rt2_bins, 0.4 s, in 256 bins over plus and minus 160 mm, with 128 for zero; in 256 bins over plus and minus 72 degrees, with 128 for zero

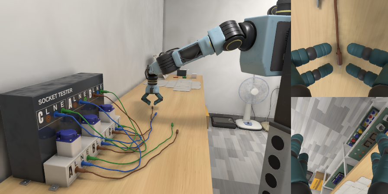R 346 -250 358, 0 0 -100, 0 100 0, 112, tips 19 -66 131, 19 66 131, -19 66 131, -19 -66 131. L 513 418 27, -2 0 -100, 37 93 0, 19, tips 19 17 109, 19 -18 108, -19 -18 108, -19 18 109. Base. Camera -681 800 416, 93 -26 -26, -27 -96 0

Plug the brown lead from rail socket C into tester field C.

0 128 128 128 128 128 128 0 128 128 128 128 128 128 128 128 128 128 128 128 129 127 107 128 127 133 216 128 129 130 128 125 130 128 125 130 128 131 130 128 128 128
